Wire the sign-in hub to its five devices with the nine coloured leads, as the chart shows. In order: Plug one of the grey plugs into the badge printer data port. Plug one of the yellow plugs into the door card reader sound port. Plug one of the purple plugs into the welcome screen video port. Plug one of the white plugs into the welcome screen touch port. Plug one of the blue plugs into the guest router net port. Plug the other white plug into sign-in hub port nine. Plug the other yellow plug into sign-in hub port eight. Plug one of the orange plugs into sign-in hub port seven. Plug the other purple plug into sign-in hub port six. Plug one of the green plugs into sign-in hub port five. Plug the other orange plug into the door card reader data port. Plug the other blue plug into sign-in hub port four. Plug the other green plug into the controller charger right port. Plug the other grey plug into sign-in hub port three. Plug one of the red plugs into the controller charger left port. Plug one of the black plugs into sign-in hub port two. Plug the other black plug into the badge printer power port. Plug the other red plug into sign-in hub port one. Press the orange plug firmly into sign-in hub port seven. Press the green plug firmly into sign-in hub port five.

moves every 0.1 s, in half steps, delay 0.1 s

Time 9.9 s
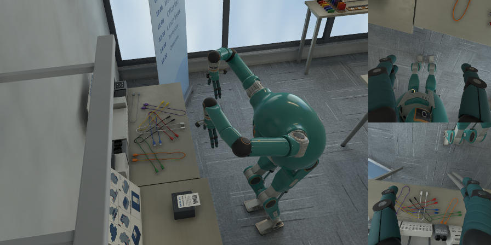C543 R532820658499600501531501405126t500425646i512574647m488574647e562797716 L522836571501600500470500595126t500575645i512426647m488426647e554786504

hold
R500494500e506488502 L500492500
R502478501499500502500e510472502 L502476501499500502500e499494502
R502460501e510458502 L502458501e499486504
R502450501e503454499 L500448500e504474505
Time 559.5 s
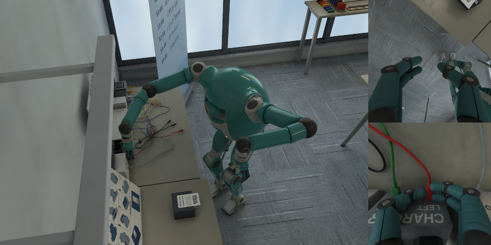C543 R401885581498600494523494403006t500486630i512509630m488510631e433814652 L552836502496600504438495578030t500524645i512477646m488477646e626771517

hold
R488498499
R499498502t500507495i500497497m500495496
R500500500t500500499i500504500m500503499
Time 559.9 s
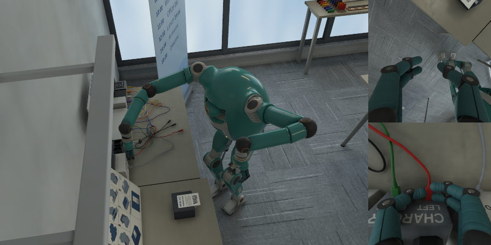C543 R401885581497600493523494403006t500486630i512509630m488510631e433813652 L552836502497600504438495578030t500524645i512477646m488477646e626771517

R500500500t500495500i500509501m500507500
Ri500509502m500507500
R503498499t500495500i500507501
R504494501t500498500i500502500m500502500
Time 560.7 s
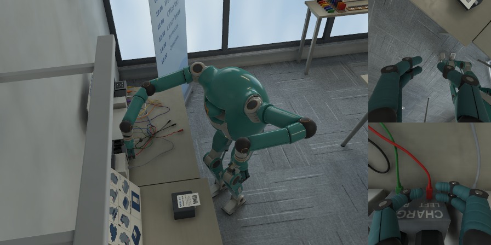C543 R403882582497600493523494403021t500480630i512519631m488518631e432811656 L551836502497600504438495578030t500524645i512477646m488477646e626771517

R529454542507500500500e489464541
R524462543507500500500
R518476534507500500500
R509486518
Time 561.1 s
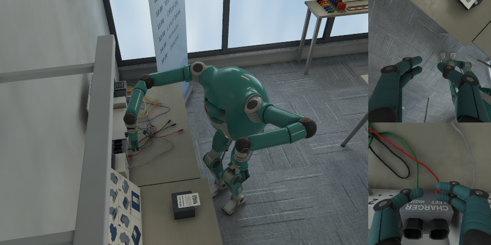C543 R410873590496600497523498403021t500480630i512519631m488519631e429805665 L551836502497600504438495578030t500524645i512477646m488477646e626771517

hold
R500500500
hold
hold
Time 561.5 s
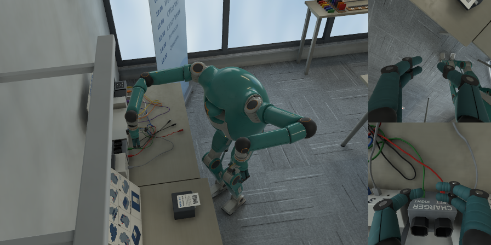C543 R411871593496600499523500403021t500480630i512519631m488519631e429804667 L551836502497600504438495578030t500524645i512477646m488477646e626771517

B501503497
B502509493
B504515488
B506521483
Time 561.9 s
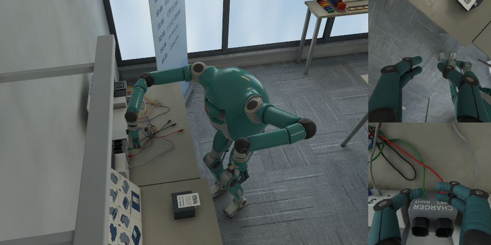C543 R411871593497600499522500402021t500480630i512519631m488519631e430804666 L550836500497600504439495579030t500524645i512477646m488477646e625771515

B507526479
B508530475
B509533473
B510534472
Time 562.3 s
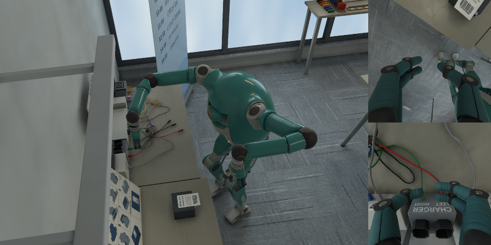C543 R413871591496600499515500401021t500480630i512519631m488519631e437804664 L546836490497600504445495583030t500524645i512477646m488477646e622771500

B510534471
B510533472
B509532474
B508529477
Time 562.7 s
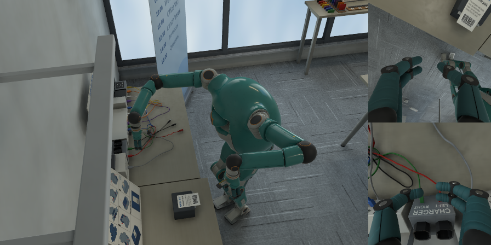C543 R415871590496600500506500400021t500480630i512519631m488519631e445804660 L539836477498600505452495588030t500524645i512477646m488477646e615771481

B507524480
B505519484
B504514488
B502508493
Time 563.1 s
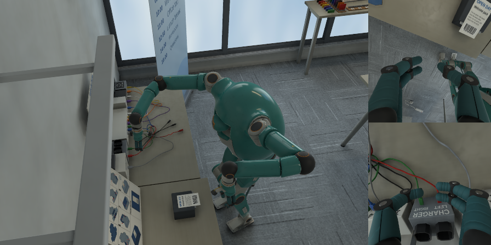C543 R417871588496600500501500400021t500480630i512519631m488519631e451804656 L534836468498600505457495590030t500524645i512477646m488477646e610771467

hold
hold
hold
hold
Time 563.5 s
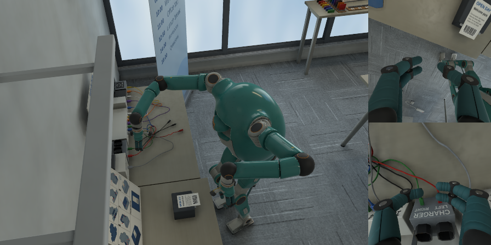C543 R417871588496600500500500400021t500480630i512519631m488519631e452804656 L533836468498600505458495591030t500524645i512477646m488477646e609771464

hold
hold
hold
R518500527500518500500
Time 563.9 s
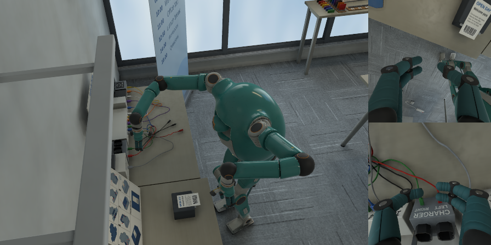C543 R417871588496600500500500400021t500480630i512519631m488519631e452804656 L533836468498600505458495591030t500524645i512477646m488477646e609771465

R535500551502538501500
R545500568501558503500
R551500574501572503500
R550500571502578501500
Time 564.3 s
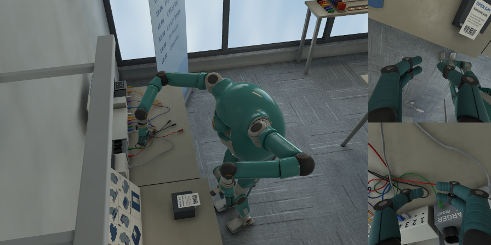C543 R425871600496600501467499406021t500480630i512519631m488519631e454802666 L533836468498600505458495591030t500524645i512477646m488477646e609771465

R548500567503582502500
R545500565503584502500e524478553
R543500561502582501500
R541500560502582501500
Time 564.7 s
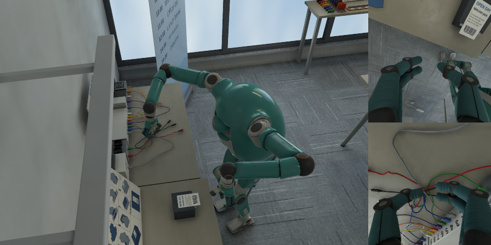C543 R435871614496600504418499442021t500480630i512519631m488519631e460799681 L533836468498600505458495591030t500524645i512477646m488477646e609771465

R539500559502584501500
R539500559502584501500
R541500557502582501500
R543502561503584499500
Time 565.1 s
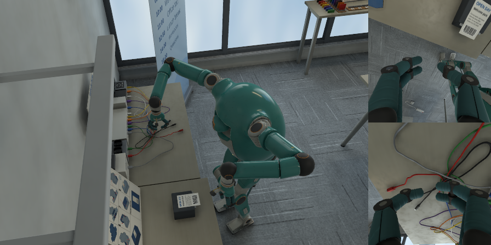C543 R444871627500600505400500501021t500480630i512519631m488519631e467794692 L533836468498600505458495591030t500524645i512477646m488477646e609771465

R544506562503584499500
R545512565503582502500
R545518568502580501500
R545528565503572499500
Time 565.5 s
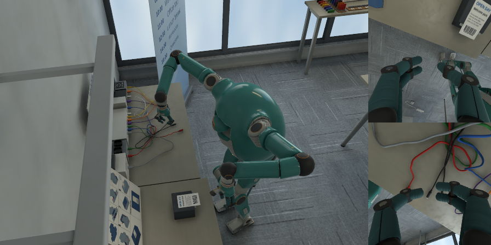C543 R454873641503600505420500560021t500480630i512519631m488519631e477788702 L533836468498600505458495591030t500524645i512477646m488477646e609771465

R542536558503562499500
R531534543500544500500
R518526527500526500500
R508514513500512500500
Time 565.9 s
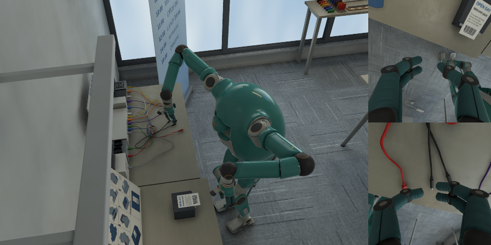C543 R462881652506600503450500587021t500480630i512519631m488519631e486782708 L533836468498600505458495591030t500524645i512477646m488477646e609771465

R504504505
hold
hold
hold
R497530498499496504500t500502499i500499499m500499499
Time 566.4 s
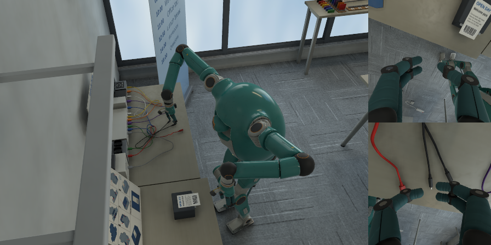C543 R463882654506600503453500588021t500480630i512519631m488519631e487782708 L533836468498600505458495591030t500524645i512477646m488477646e609771465

R492560497496492509500t500504499i500497499m500497499
R496562499t500501500i500499500m500499500
R497546501498498503500t500502499i500498499m500498499
R500524500t500499501i500500501m500500501
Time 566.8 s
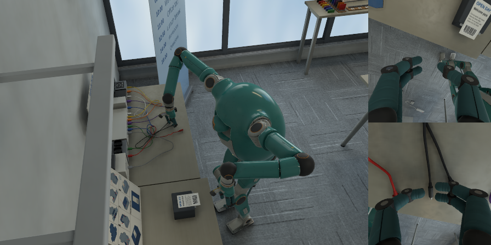C543 R462891653502600501450500586017t500483629i512517630m488517630e484787708 L533836468498600505458495591030t500524645i512477646m488477646e609771465

hold
R500500500
hold
Rt500498500
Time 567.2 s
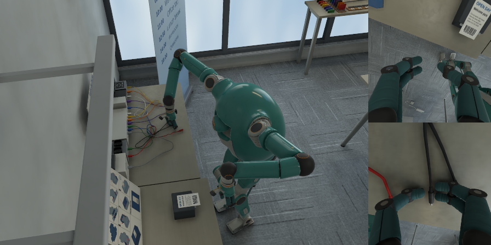C543 R462894653502600501449500586017t500483629i512517630m488517631e483789707 L533836468498600505458495591030t500524645i512477646m488477646e609771465

hold
Ri500501501
R500502500
Rt500500501i500500501m500499500
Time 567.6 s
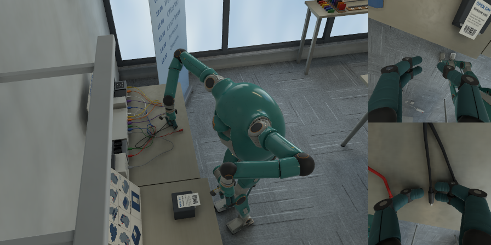C543 R462894653502600501449500586019t500481629i512517630m488517631e483789707 L533836468498600505458495591030t500524645i512477646m488477646e609771465

Rt500505500i500495500m500494499
hold
Rt500505500i500495500m500495500
Rt500503500i500495500m500495500
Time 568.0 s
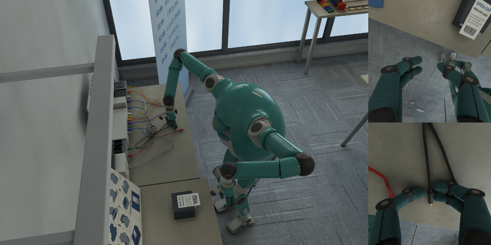C543 R462894653502600501449500586011t500485629i512513630m488513630e483789707 L533836468498600505458495591030t500524645i512477646m488477646e609771465

R500502500t500503500m500495500
Rt500498501i500496501m500500499
Rt500500499i500499500m500499499
Rt500503498i500498499m500496498
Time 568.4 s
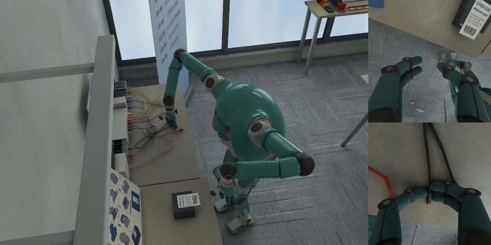C543 R462894653502600501449500586006t500487629i512509630m488510631e483789707 L533836468498600505458495591030t500524645i512477646m488477646e609771465

Rt500506497i500496498m500494498
Rt500507496i500495497m500494497
Rt500507497i500495498m500494497
hold
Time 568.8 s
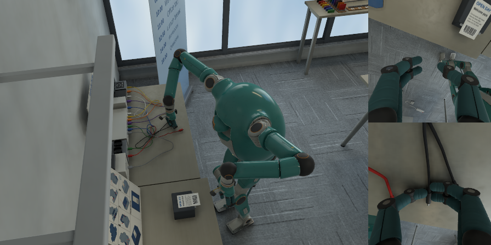C543 R462894653502600501449500586004t500487628i512508630m488509630e483789707 L533836468498600505458495591030t500524645i512477646m488477646e609771465

R500494500
R500482500501500498500
R498466499502500497500
R498456499503500495500
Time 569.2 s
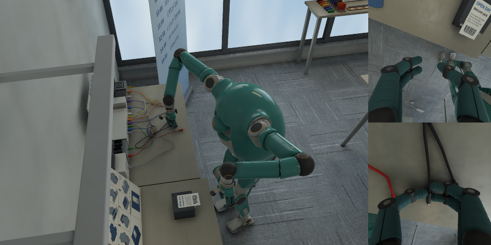C543 R462893653502600501449500586004t500488629i512509630m488509630e483788708 L533836468498600505458495591030t500524645i512477646m488477646e609771465

R501458498505500493500
R501466498
R500480500
hold
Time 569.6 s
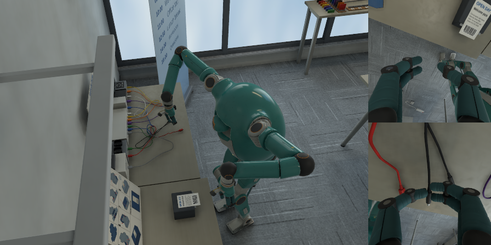C543 R462884653505600504449499586004t500488629i512509630m488509630e485784708 L533836468498600505458495591030t500524645i512477646m488477646e609771465

hold
hold
hold
R492492504499478494500
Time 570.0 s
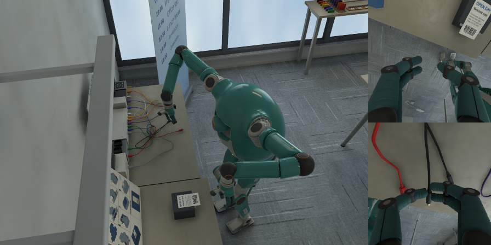C543 R462883653506600504449500586004t500488629i512509630m488509630e485784708 L533836468498600505458495591030t500524645i512477646m488477646e609771465

R484486506498454492500
R477482508500438490500
R473482508501428488500
R469480506501420488500e485502490
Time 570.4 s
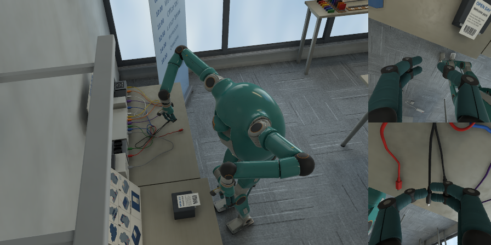C543 R459881654508599506427502568004t500488629i512509630m488509630e485784708 L533836468498600505458495591030t500524645i512477646m488477646e609771465

R467480502500418490500
R467482499500420490500
R469486496500420490500
R467486492500418490500
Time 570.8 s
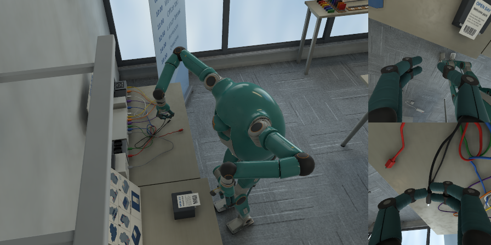C543 R452876655509599513401508514004t500488629i512509630m488509630e481785705 L533836468498600505458495591030t500524645i512477646m488477646e609771464

R468488490501418491500
R469490486502420490500
R467492482504420491500
R462494474505420489500e469514471
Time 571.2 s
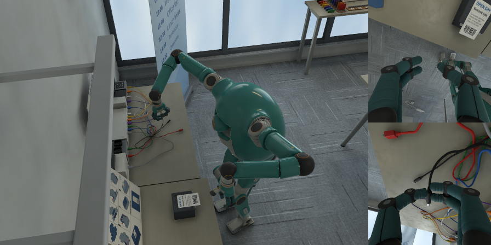C543 R445874653506598519412514455004t500488629i512509630m488509630e477788702 L533836468498600505458495591030t500524645i512477646m488477646e609771464

R458496466506420487500
R452500457509420487500
R451504451512422489500
R449506447514422490500
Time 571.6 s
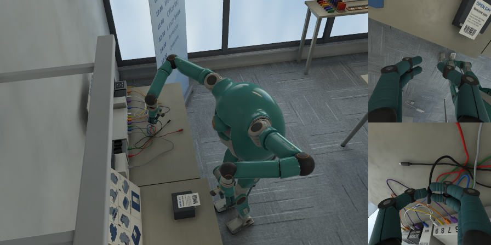C543 R436873646500596526454523414004t500488629i512509630m488509630e469793694 L533836468498600505458495591030t500524645i512477646m488477646e609771464

R450510449516424491500
R451518451515436496500
R448524452513448499500
R443532456511468498500e471526436
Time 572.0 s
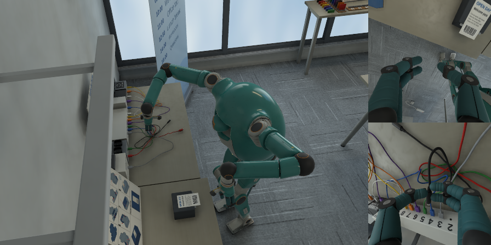C543 R424875635488593535507535407004t500488629i512508630m488509630e461800682 L533836468498600505458495591030t500524645i512477646m488477646e609771464

R440538461510486500500e473528430
R439542465506494502500
R442538472503496502500
R454528485503498502500
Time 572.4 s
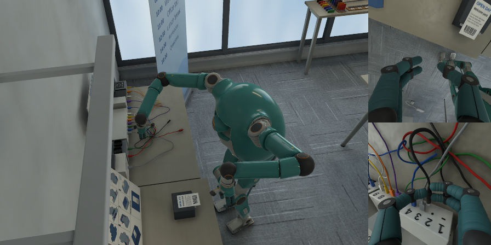C543 R411882627483590539522542412004t500488629i512508630m488509630e455806667 L533836468498600505458495591030t500524645i512477646m488477646e609771465

R469516493
R483506496
R496502499
hold
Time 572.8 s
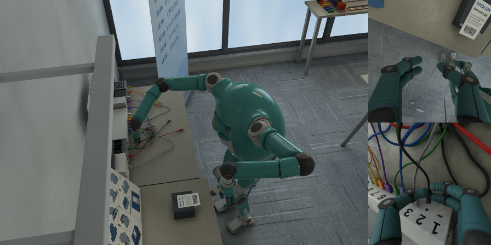C543 R403886624482590541522544413004t500488629i512508630m488509630e454810660 L533836468498600505458495591030t500524645i512477646m488477646e609771465

hold
hold
hold
hold
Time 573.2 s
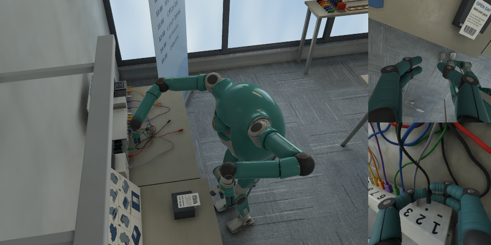C543 R403887624481590540522544413004t500488629i512508630m488509630e454810660 L533836468498600505458495591030t500524645i512477646m488477646e609771465

hold
R492498502499500497500t500508496i500494497m500492497
R484498501501502496500t500510494i500492495m500490495
R481496499501504496500t500511494i500491495
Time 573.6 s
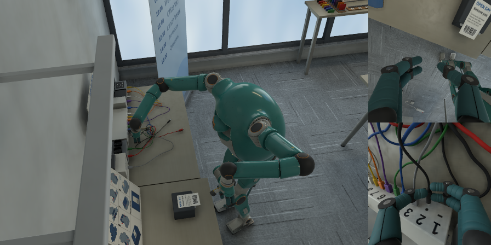C543 R403886625482590540522544413003t500488629i512508630m488509631e454810660 L533836468498600505458495591030t500524645i512477646m488477646e609771465

R483496500m500490494
R487500501501502498500
R491504499
R494506498i500491495
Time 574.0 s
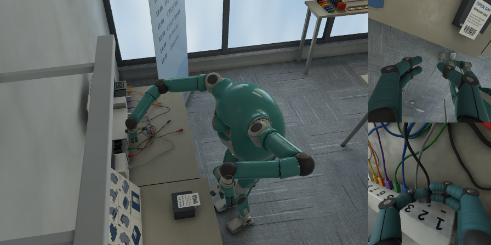C543 R399886625485590541522544413003t500488629i512508630m488509631e453811657 L533836468498600505458495591030t500524645i512477646m488477646e609771465

R493504500
R493500500
R493496500
R491494499
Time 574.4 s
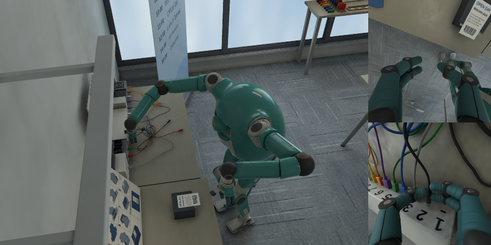C543 R398887625485590542521544413003t500488629i512508630m488508630e453811655 L533836468498600505458495591030t500524645i512477646m488477646e609771465

R491492499
R488494496
R485498497
R482498497
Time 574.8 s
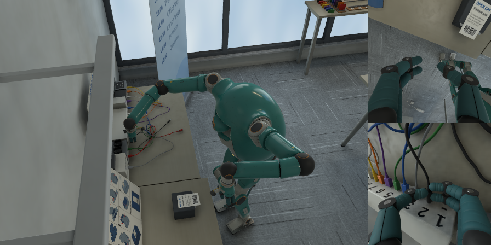C543 R397886624486590542522544413003t500488629i512507630m488509631e453811654 L533836468498600505458495591030t500524645i512477646m488477646e609771465

R481498496
R481498496
R480498498
hold
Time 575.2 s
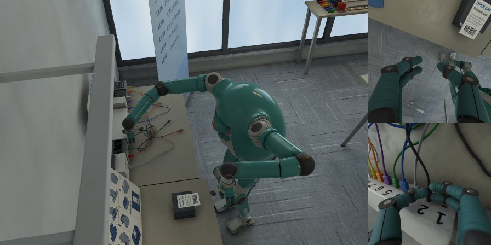C543 R396886624486590542522544413003t500488630i512507630m488509631e453812652 L533836468498600505458495591030t500524645i512477646m488477646e609771465

R484498499
hold
hold
hold
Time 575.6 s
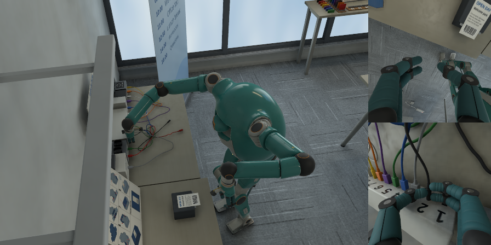C543 R395886624486590542522544413003t500488630i512508630m488509631e452812652 L533836468498600505458495591030t500524645i512477646m488477646e609771465

hold
hold
R494498501t500508495i500494497m500493496
R499498502t500502499i500498499m500498499
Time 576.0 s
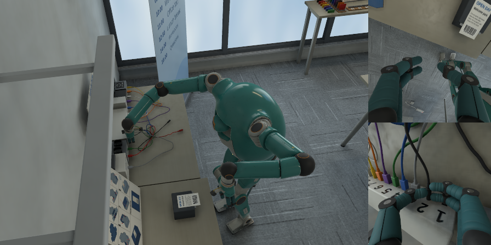C543 R395886624486590542522544413003t500488630i512508630m488509631e452812652 L533836468498600505458495591030t500524645i512477646m488477646e609771465

Rt500499500i500501500m500501500
R499500502t500497500i500502500m500502500
R500500500t500496500i500504500m500504500
R502500501t500494500i500506500m500506500
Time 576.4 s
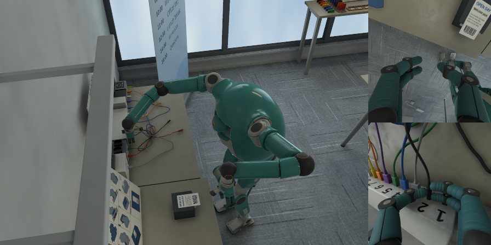C543 R395885624485590542521544413006t500487630i512509630m488510631e452811653 L533836468498600505458495591030t500524645i512477646m488477646e609771465

R504494498t500497499i500506500m500506499
R509484497
R522468500500504500500t500498500i500505501m500504500
R534456511497510501500i500504500
